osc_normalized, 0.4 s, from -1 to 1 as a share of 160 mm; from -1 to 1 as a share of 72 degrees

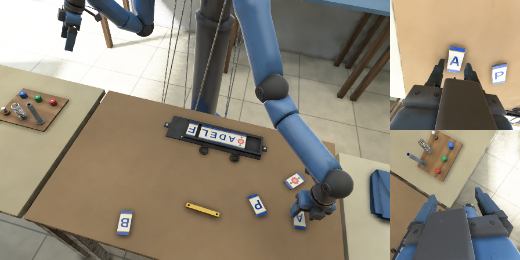R 436 -311 215, 46 -13 -88, -41 -91 -8, 94. L 342 741 37, 0 0 -100, 54 -84 0, 50. Base. Camera 814 622 843, -49 -35 -80, -64 76 6

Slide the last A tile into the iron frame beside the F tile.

[0.000, 0.000, 0.000, 0.000, 0.000, 0.000, -1.00, 0.012, 0.011, -0.124, -0.003, -0.006, 0.007, -0.06, 0.000, 0.000, 0.000]
